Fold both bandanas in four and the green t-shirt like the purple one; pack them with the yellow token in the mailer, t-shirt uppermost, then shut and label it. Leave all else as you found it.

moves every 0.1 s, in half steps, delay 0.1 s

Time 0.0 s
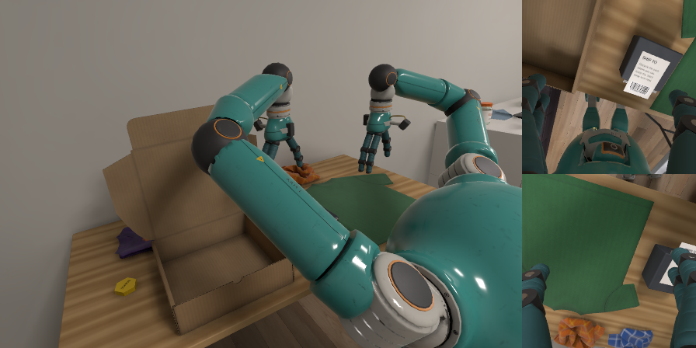C523 R575587462500600500430500429126t500425646i512574647m488574647e643555479 L502578434500600501569499572126t500575645i512426647m488426647e476538367

hold
B500498498
B499492494
B498484488
B496477483
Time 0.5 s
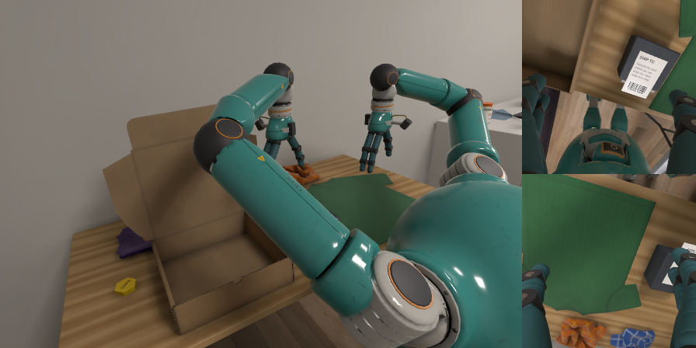C523 R578587463500600500429500430126t500425646i512574647m488574647e645555480 L504578436501600501570499571126t500575645i512426647m488426647e477538369

B495472478
B495469476
B495468476
B495470477
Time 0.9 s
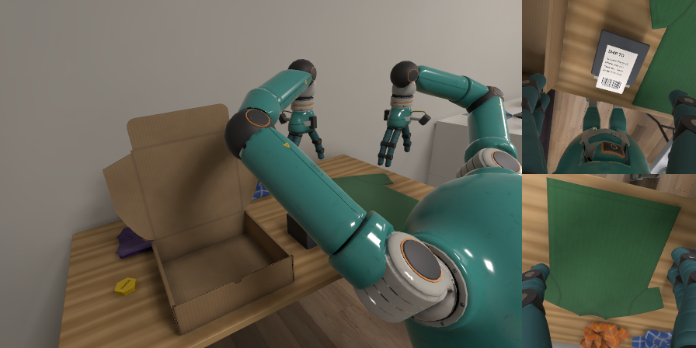C523 R596587471500600500424500435126t500425646i512574647m488574647e662555482 L521578449500600501575499566126t500575645i512426647m488426647e488538382

B496474480
B497480484
B498487490
B499494496
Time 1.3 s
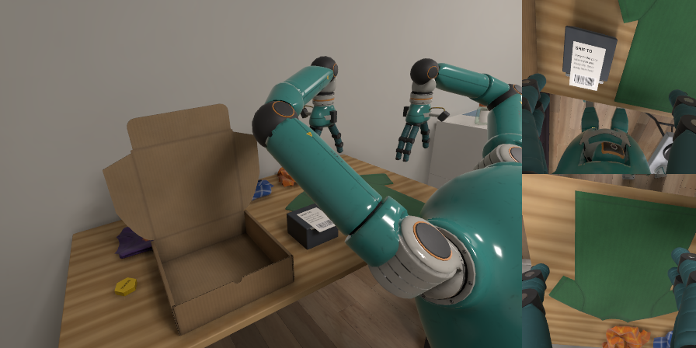C523 R611587477500600500421500439126t500425646i512574647m488574647e679555485 L535578459500600500578500562126t500575645i512426647m488426647e499538395

hold
B500500499
B500498498
B500497497
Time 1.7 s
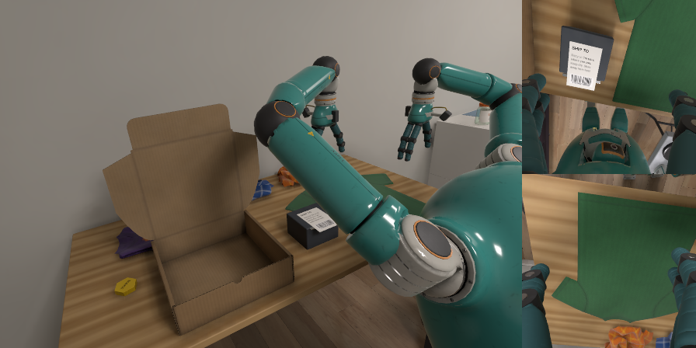C523 R612587477500600500420500439126t500425646i512574647m488574647e681555485 L536578460500600501579499562126t500575645i512426647m488426647e501538397

B499495497
B499495496
B499494496
B499493495
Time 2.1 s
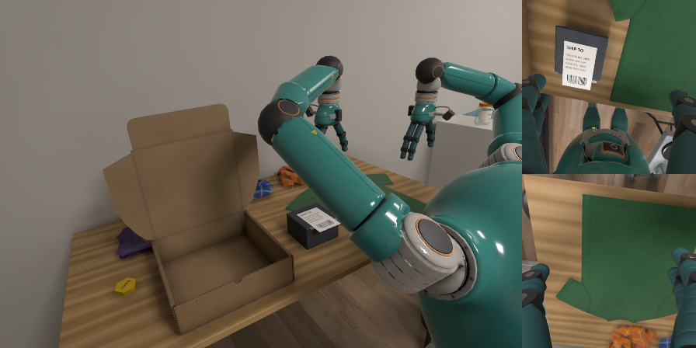C523 R615587478500600500420500440126t500425646i512574647m488574647e684555485 L539578461500600500579499561126t500575645i512426647m488426647e503538398

B499492494
B499492494
B499492494
B499491493
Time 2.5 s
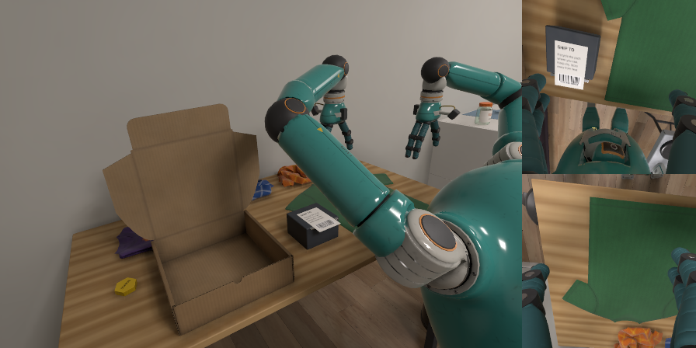C523 R620587479500600500419500442126t500425646i512574647m488574647e689555485 L543578464500600500580499560126t500575645i512426647m488426647e506538402

B499490492
B498490492
B498490492
B498490492
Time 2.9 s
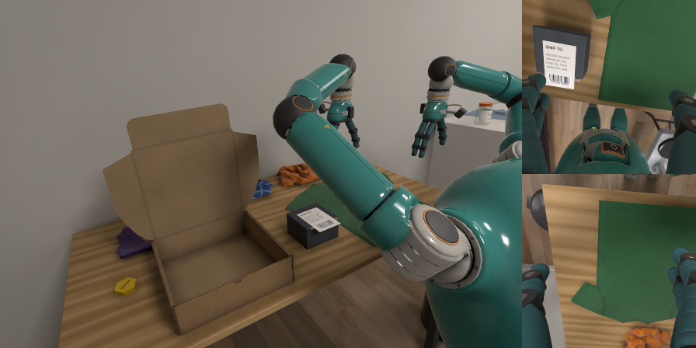C523 R626587481500600500418500443126t500425646i512574647m488574647e695555486 L549578468500600500582499558126t500575645i512426647m488426647e510538406

B499489492
B499489492
B499489492
B498489492
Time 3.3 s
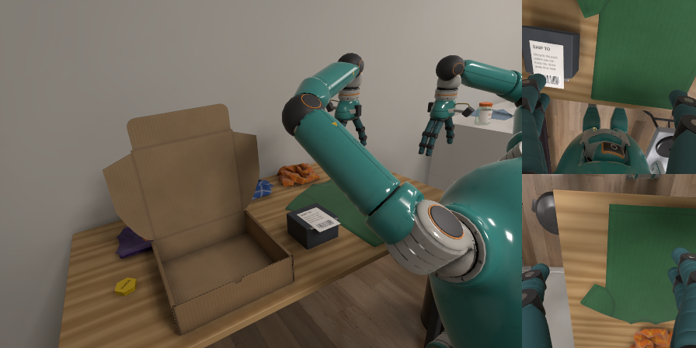C523 R633587483500600500416500445126t500425646i512574647m488574647e702555486 L556578472500600500583499556126t500575645i512426647m488426647e515538411

B498490492
B498490492
B499490492
B499490493
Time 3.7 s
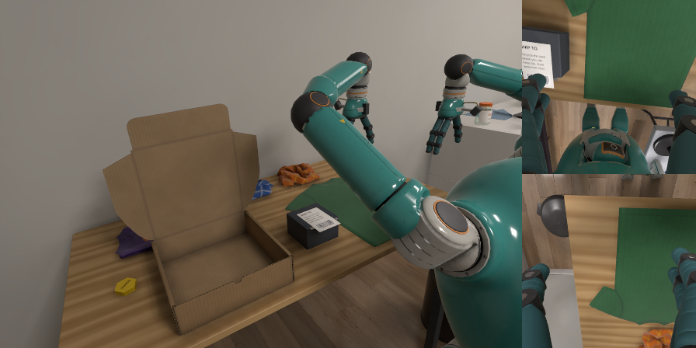C523 R640587484500600500415500448126t500425646i512574647m488574647e708555486 L562578475500600500584499554126t500575645i512426647m488426647e521538415

B499491493
B499492493
B499492494
B499493495
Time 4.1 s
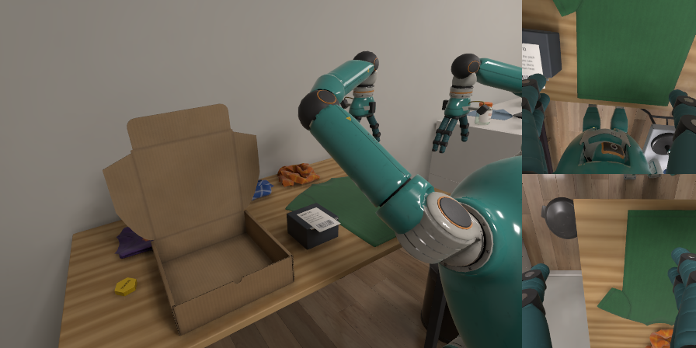C523 R645587486500600500414500449126t500425646i512574647m488574647e714555485 L568578478500600500585499552126t500575645i512426647m488426647e525538419

B499494495
B499494495
B499495496
B499496497
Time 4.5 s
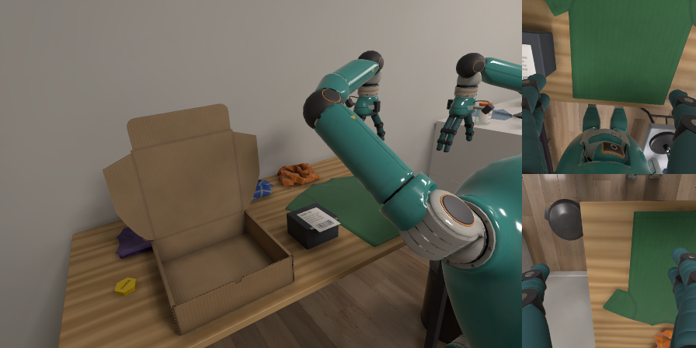C523 R649587487500600500413500451126t500425646i512574647m488574647e719555485 L572578480500600500586499551126t500575645i512426647m488426647e528538422

B500497498
hold
B500499499
hold
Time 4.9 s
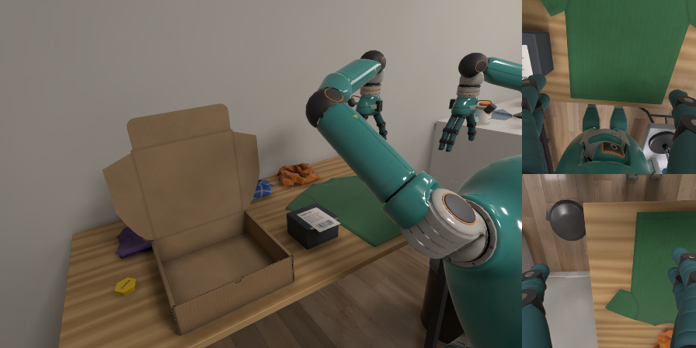C523 R651587487500600500413500451126t500425646i512574647m488574647e721555485 L573578481500600500586499550126t500575645i512426647m488426647e530538423

hold
hold
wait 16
R496500497t500507500i500493500m500493500 L498502501t500492500i500508500m500508500
R493502495t500512500i500488500m500488500 L494502501500498500500t500488500i500512500m500512500
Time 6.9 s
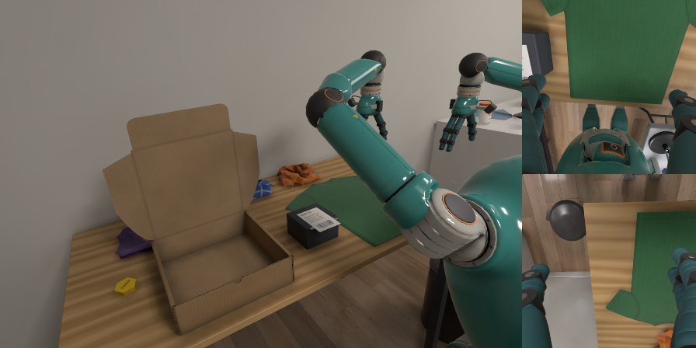C523 R651587487500600500413500451126t500425646i512574647m488574647e721555485 L574578481500600500587499550126t500575645i512426647m488426647e530538423

R484504493t500511500i500489500m500489500 L486506503t500489500i500511500m500511500
R477506488t500509499i500490499m500490499 L480508504500496500500t500492500i500511500m500511500
R467508482t500507500i500489500m500489500 L473512506500494500500t500493500i500511500m500511500
R461510478t500506500i500489500m500489500 L469514506500494500500t500494500i500511500m500511500
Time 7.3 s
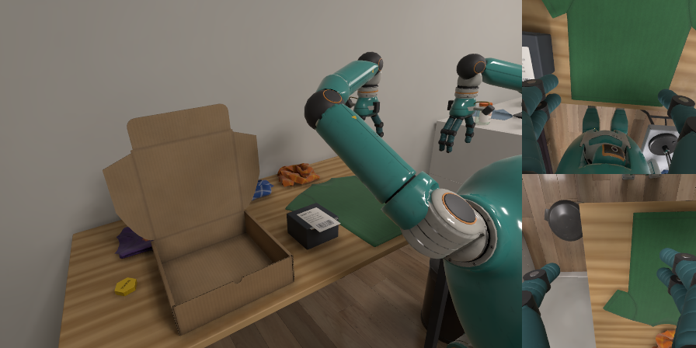C523 R648588485500600500413500451104t500438646i512560647m488560647e718554487 L571579481500600500586499552105t500562646i512440647m488440647e529539423

R453512473t500506500i500488500m500488500 L462520510500494500500t500494500i500511500m500511500
R447514470t500506500i500489500m500489500 L458522512500492500500t500494500i500511500m500511500
R444518469500502500500t500507500i500489500m500489500 L456524511500490500500t500493500i500511500m500511500
R444520469t500508500i500488500m500488500e445476517 L456526511500490500500t500492500i500511500m500511500
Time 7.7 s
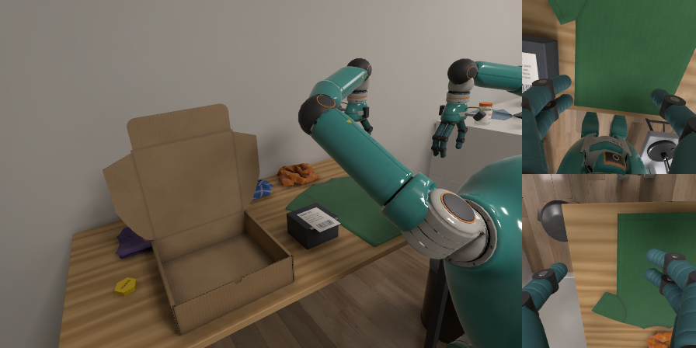C523 R638591480500600500413500451082t500446646i512546647m488546647e709550491 L563583483500600500583499556083t500554646i512454647m488454647e525542422

R446520468t500509500i500488500m500488500 L456528511500490500500t500491500i500512500m500512500
R445520467t500509500i500488500m500488500 L456528511500490500500t500491500i500512500m500512500
R445522467t500509500i500495500m500495500 L457530510500492500500t500491500i500505500m500505500
R446524468t500511500i500494500m500494500 L460530511501492502500t500490500i500506500m500506500
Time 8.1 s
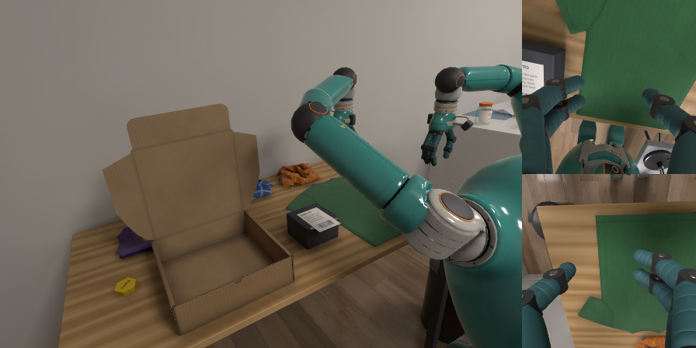C523 R626595473501600500412501452058t500456646i512532647m488532647e697546495 L554589485501600500578499562059t500544646i512468647m488468647e520545421

R447524470t500512500 L460530511501490502500t500489500
R447526470t500501500i500498500m500498500e436486504 L462530510500490500500t500495499i500502499m500502499
R448526467t500508498i500493498m500493498 L462532510500490500500t500492498i500508498m500508498
R448526467500502500500t500505500i500499500m500499500 L464534509500490500500t500496500i500501500m500501500
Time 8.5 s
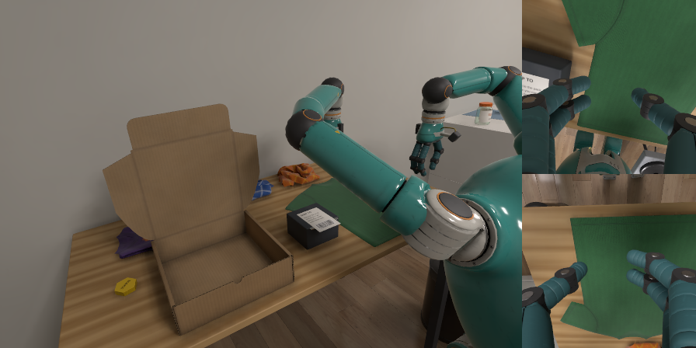C523 R614600466501600500412501452042t500468646i512527647m488527647e682543497 L545595488500600500574500567043t500533646i512473647m488473647e517549420

R448528469t500508498i500495499m500495499 L465534511500490500500t500493499i500504499m500504499
R449530471t500515496i500491497m500491497 L465534511500492500500t500484495i500510497m500510497
R451530470t500500501i500502500m500502500 L466534510500492500500t500499500i500498500m500498500
R451528470e440496490 L466534510501490502500
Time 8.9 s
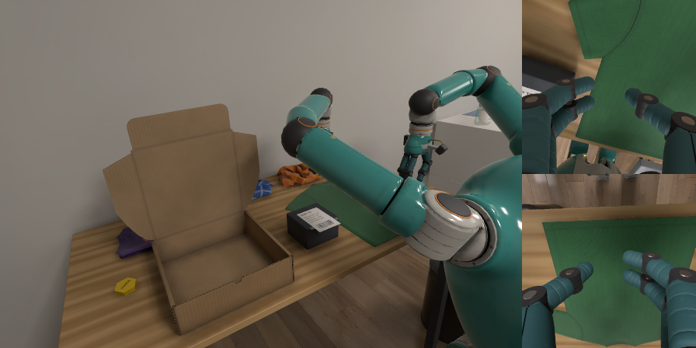C523 R603606459501600500412501453026t500477644i512521645m488521645e667542497 L537603490500600500569500572027t500523644i512479645m488479645e514553420

R450528468499502503500t500493502i500507502m500507502 L468536509501490502500t500508503i500493502m500493502e493512499
R450530468 L468536509500490500500e494514501
R451532470 L471536509500492500500e494516501
R452532472 L471540509500492500500e493518499
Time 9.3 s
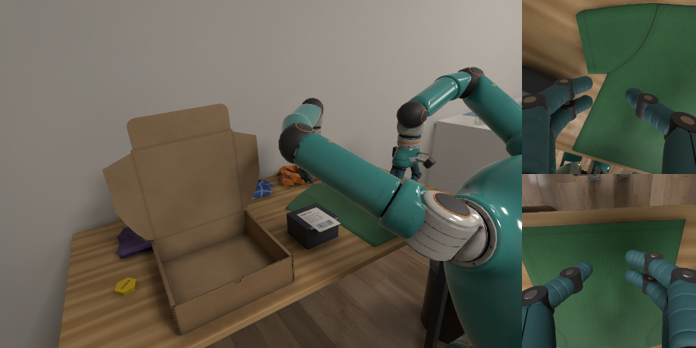C523 R593613453500600500412500453035t500473646i512526646m488526646e653542495 L530610492500600500564500577035t500527645i512474646m488474646e513557420

R454534471 L473540508500490500500
R456536470 L473542508500490500500
R456538470 L475542509500492500500
R457538471 L477542508500492500500
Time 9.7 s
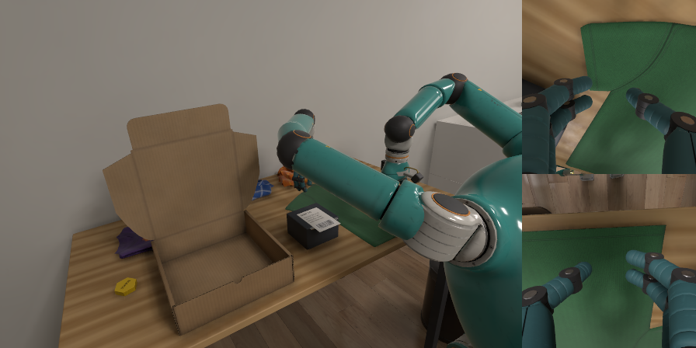C523 R582620446500600500412500453036t500473645i512526647m488526647e639545491 L524619494500600500558500581036t500527646i512474646m488474646e512561421

R463536475 L481538506501492502500
R469532478 L482534505503492501500
R477524483 L487526505
R482518487 L489522504500496500500
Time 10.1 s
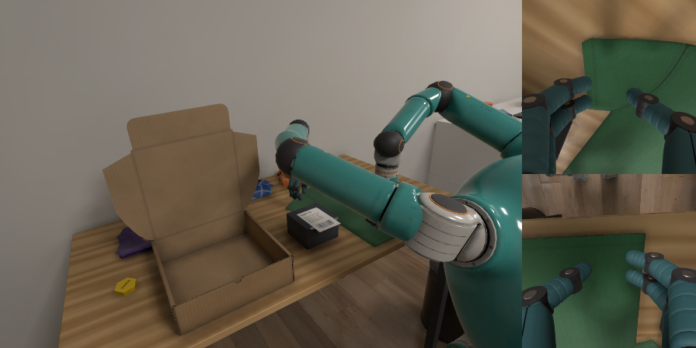C523 R574628441500600500412500453036t500473645i512526647m488526647e629550488 L520627495500600500553500585036t500527646i512474646m488474646e511565422

R486512492e484500488 L495514503
R493508495 L497508502500498500500
R498504497
hold
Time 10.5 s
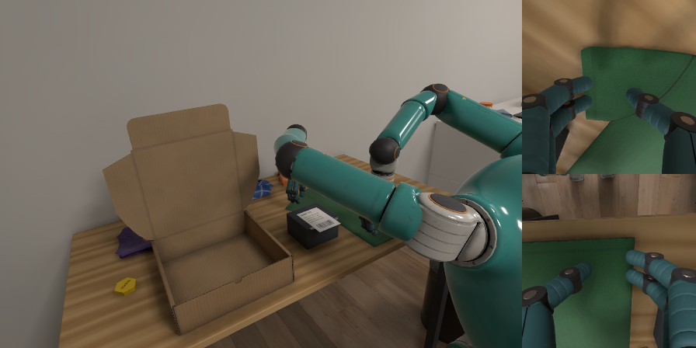C523 R571631439500600500412500453036t500473645i512526647m488526647e625551485 L518631496500600500552500586036t500527646i512474646m488474646e510567422

R500500500
hold
L500502500
R498508501 L499510498
R498518501502500499500 L499520498
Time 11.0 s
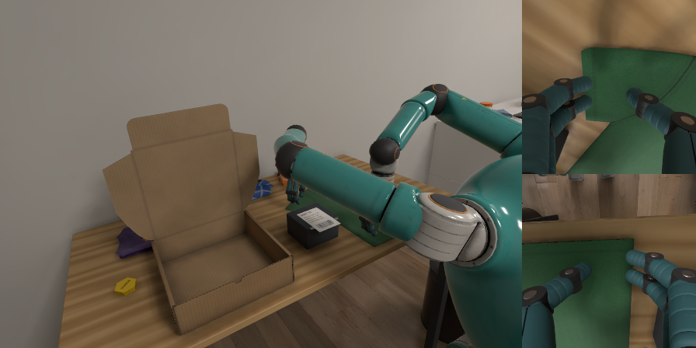C523 R571631439500600500412500453036t500473645i512526647m488526647e625551485 L518631496500600500551500586036t500527646i512474646m488474646e510567422

R498524501 L500524500
R498524501 L500524500
R500520500 L500522500
R500516500 L500518500
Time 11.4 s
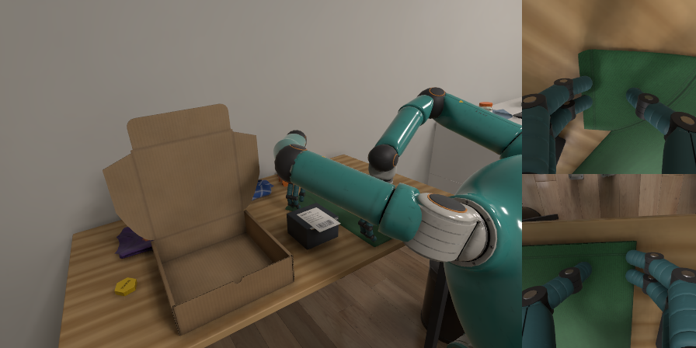C523 R571636439500600500412501453036t500473645i512526647m488526647e624553485 L518636496500600500551500586036t500527646i512474646m488474646e510569422

R500512500 L500512500
R500508500 L500508500
R500506500 L500510500
R500506500
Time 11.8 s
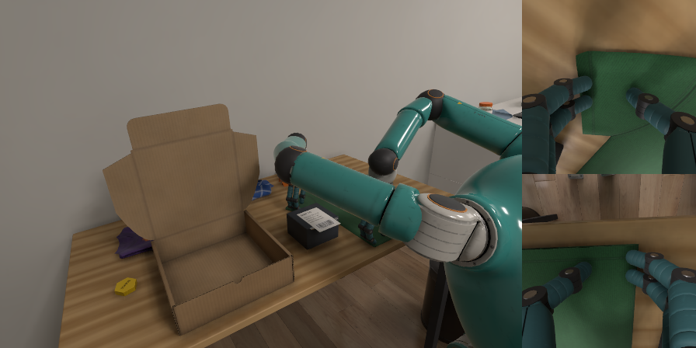C523 R571638439500600501412500453036t500473645i512526647m488526647e623555486 L518638496500600500551500586036t500527646i512474646m488474646e510570423

R501506502 L500508500
R501506502
R500508500
L500506500
R501506502
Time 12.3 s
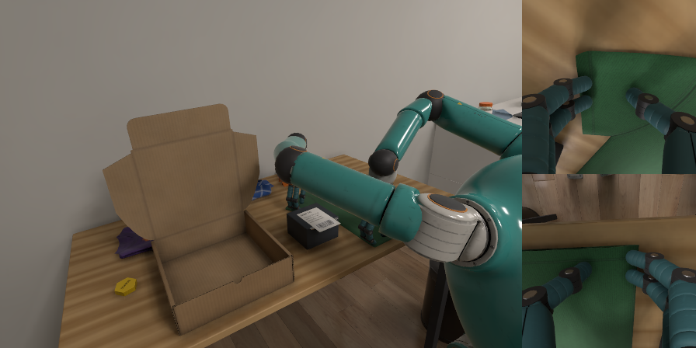C523 R571639439500600500412500453036t500473645i512526646m488526646e623555486 L518638496500600500551500586036t500527646i512474646m488474646e510570423

L500508500
hold
Li500500501
Lm500499501
Ri500501501
hold
Rm500501501 Li500499501
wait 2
Rm500501500
Rt500500501 Lt500500499
hold
Li500499500
R500506500m500501500
Lt500500501
R501506502t500506500i500495500m500495500 L500508500t500497501i500505500m500505500
L501508502
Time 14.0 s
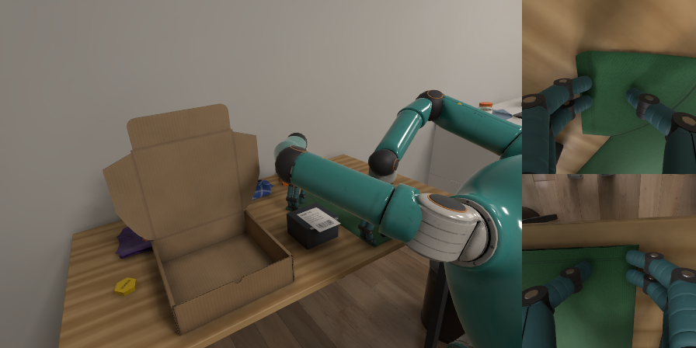C523 R571639439500600500412500453035t500473646i512526647m488526647e623555486 L518638496499600500551500586036t500527645i512474646m488474647e510570423

R504506503t500506500i500495500m500495500 L502508503t500495500m500505500
R505506504t500506500i500495500m500495500 L503508505t500495500i500505500m500505500
R505506504t500506500i500495500m500495500 L503508505t500495500m500505500
R505506504t500506500i500495500m500495500 L503506505t500495500i500504500
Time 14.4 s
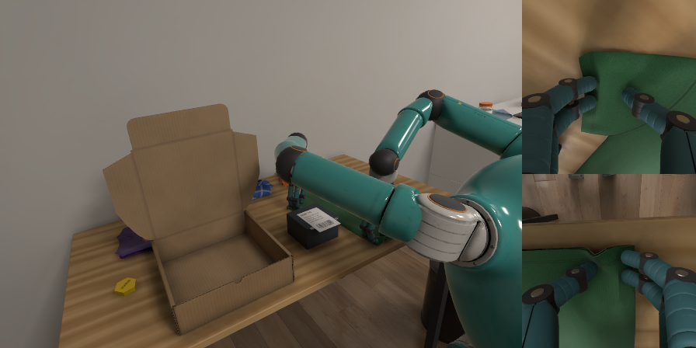C523 R572639439500600501412501453022t500480646i512520647m488520647e623555486 L518638496500600500551500586025t500522646i512480646m488479646e510571423

R504506503t500506500i500495500m500495500 L503508505t500495500i500504500m500504500
R504506503t500506500i500495500m500495500 L503508505t500495500i500504500m500504500
R504506503t500506500i500495500m500495500 L502508503t500495500i500504500m500504500
R505506504t500506500i500495500m500495500 L502508503t500495500i500504501m500504501
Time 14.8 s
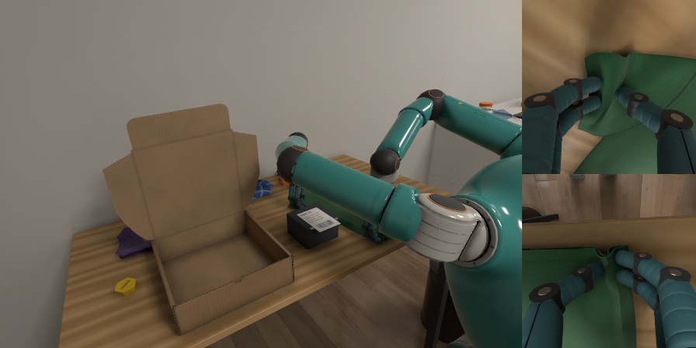C523 R573639440500600501412501453010t500487646i512514647m488515647e624555487 L519638498500600500551500586015t500516646i512484646m488484646e511571424

R505506504t500506500i500495500m500495500 L502508503t500495500i500504501m500504501
R504506503t500506500i500495500m500495500 L503508505t500495500i500504500m500504500
R504506503t500506500i500495500m500494500 L503508505t500495500i500505500m500505500
R504506503t500500499i500494500m500494500 L503508505t500495500i500505500m500505500
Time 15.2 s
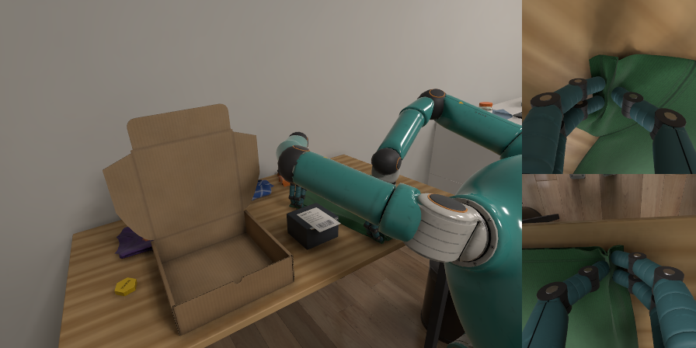C523 R573639440500600501412500453001t500492646i512510647m488510647e625555487 L519638498500600500551500586005t500511646i512488646m488488646e512571425

R504506503i500493499m500493499 Lt500495500i500505500
Rt500500499i500492499m500497499 Lt500494500i500505500m500505500
Ri500492499 L501508502t500499499i500506500m500505500
Rt500511495i500492496m500491496 Lt500499499i500502500m500506500
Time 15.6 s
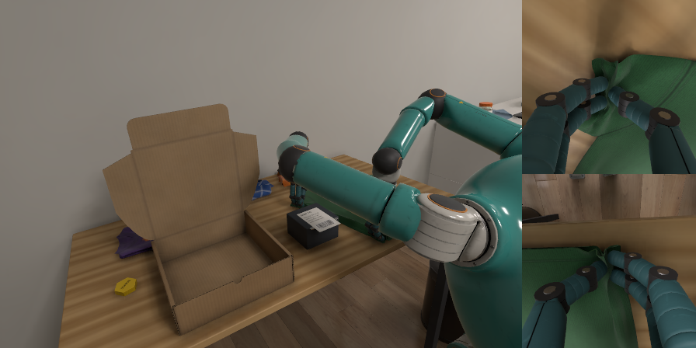C523 R574638440500600500412500453000t500490646i512506648m488508648e625555488 L520638499500600500551500586000t500508647i512491647m488491647e512571425

Rt500522489i500484491m500482492 Lt500493497i500505498m500504498
Rt500530482i500478486m500476487 L501508502t500481491i500512494m500511494
R501506502i500478487 Lt500472485i500519490m500518490
Lt500469481i500522488m500522488
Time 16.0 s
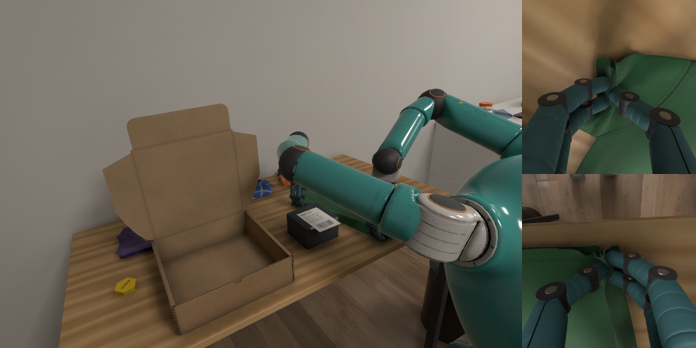C523 R574639440500600500412500453000t500492645i512505647m488504646e625555488 L520638499500600500551500586000t500507646i512493647m488493646e512571425

Rt500527483 Lm500521489
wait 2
Re501510506
Re499534514
Re498554522
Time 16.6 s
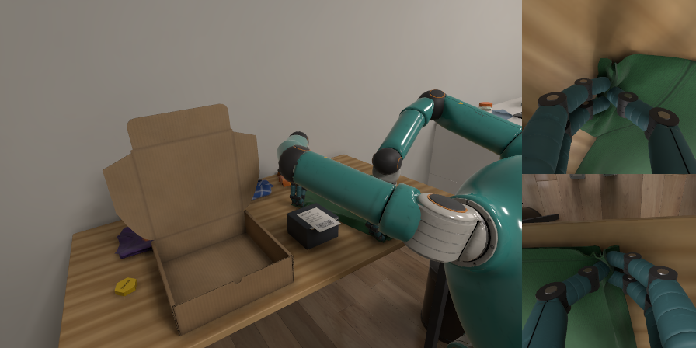C523 R574639440500600501412500453000t500492645i512505647m488504646e626556488 L520638499500600500551500586000t500506646i512493647m488494646e512571426

Re498558522
Re499556519
Re499550514 L500504500
R501504502498500501500 L500502500500502500500
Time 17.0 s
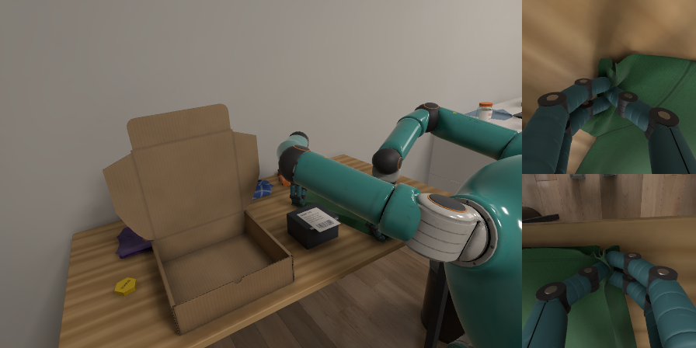C523 R574639440500600500412500453000t500492645i512505647m488504646e625566492 L520638499500600500551500586000t500506646i512493647m488494646e512571425

R503500501499500503500 L500498500500504500500
R503498501497500504500e509508509 L501492502500506500500
R503496501497498504500 L504484503499506503500
R504492503497498506500 L507478505499508503500
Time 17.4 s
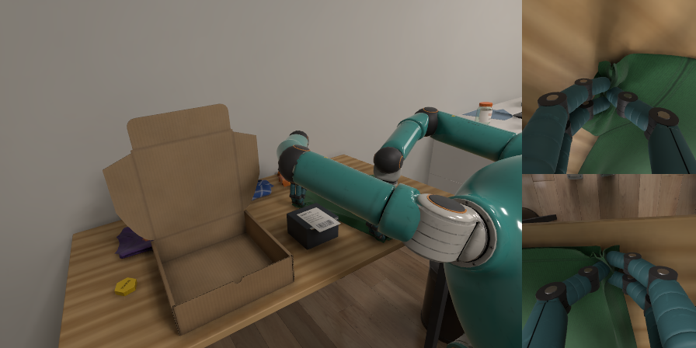C523 R574638441498600499412498453000t500492645i512505647m488504646e627570494 L520637499500600500554500584000t500506646i512493647m488494646e512571425

R504488503496500509500 L512474505501510502500
R505488502494500510500 L516470507502512503500
R506488503494500510500 L517468509500512504500
R506488503494500510500m500480489 L519470510500514504500
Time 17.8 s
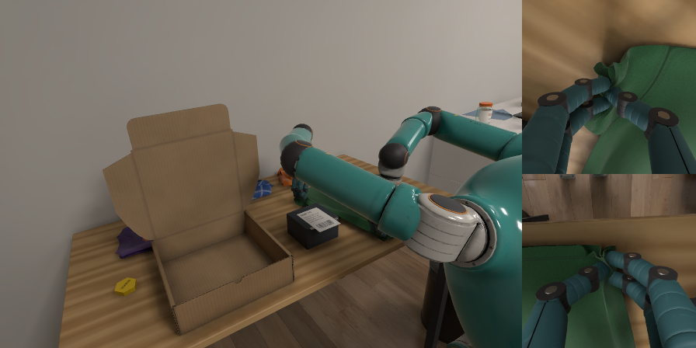C523 R575636441491600496412490453000t500492645i512505647m488503646e631571497 L523631500497600501561501580000t500506646i512493647m488494646e514568426

R509488504493500513500 L523472512501518506500
R512490505490500515500 L528472514502522508500
R511490508489500517500 L535470517503524510500
R511488508489500517500 L540468519503524510500
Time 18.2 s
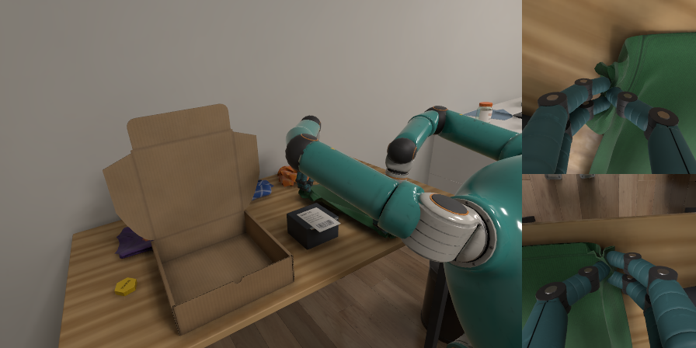C523 R577633442481598490414479454000t500492645i512505647m488503646e638571501 L528624503492600503571504570000t500506646i512493647m488495646e517565429

R513488507491500517500 L544472521502524508500
R513490507491500517500 L545474523503524510500
R513494507489500517500 L548480524503524510500
R513496507490500519500 L547484522503524510500
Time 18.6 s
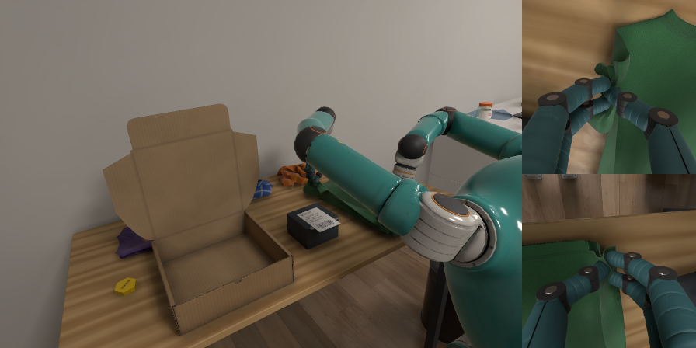C523 R579631443469594483417465456000t500493645i512505647m488503646e649574505 L537618508486599507582508556000t500506646i512493647m488495646e523562432

R514498508492500518500 L544494521503524510500t500472482
R513500507491500517500 L544502521501524511500
R513502507491500517500 L544510521500524512500
R513504507491500517500 L545516523498524513500
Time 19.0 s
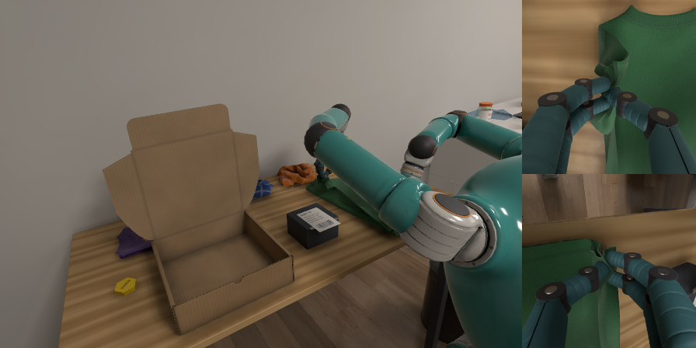C523 R582630445457587477423451459000t500493645i512505647m488503646e660579509 L547617513480597511590514541000t500505646i512493646m488495646e530560437

R513506507489500517500 L547522522499524514500
R513506507489500517500 L546524520499524514500
R513506507491500517500 L541526521501524513500e538506520
R513506507491500517500 L538528518500524512500e538504518
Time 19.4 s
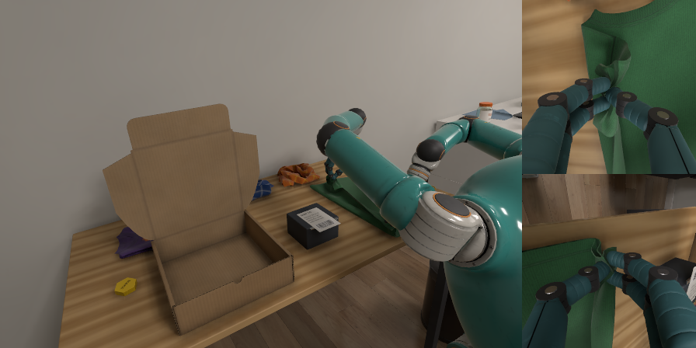C523 R584631446446579471430439463000t500493645i512505647m488503646e672584510 L556622518472595514594524524000t500505646i512493646m488495646e539562442

R510506506492498514500e548530496 L534528516500520512500e535510517
R509508504493498513500e540550494 L533528514499518510500
R504508500496498509500e525596491 L528528514500514509500
R505510502495500507500e517636477 L525526511500512509500
